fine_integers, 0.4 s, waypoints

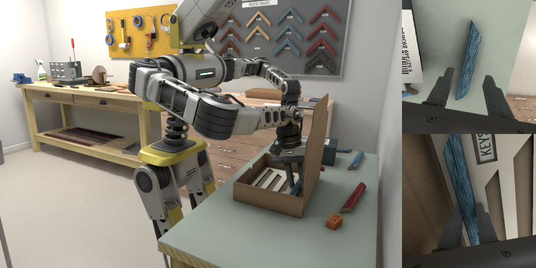R 446 -12 30, 24 2 -97, -97 -6 -24, 21. L 296 336 59, 0 0 -100, -100 9 0, 44. Base. Camera 647 -805 417, -55 79 -29, 82 57 -1
44642,-1224,2967,-21542,20181,-2488,2088,29636,33579,5920,-21181,23200,57,4377,0,0,0

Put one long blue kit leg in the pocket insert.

44637,-1237,2950,-21608,20106,-2478,3088,29635,33728,4971,-21131,23245,57,4377,-1,-1,-3
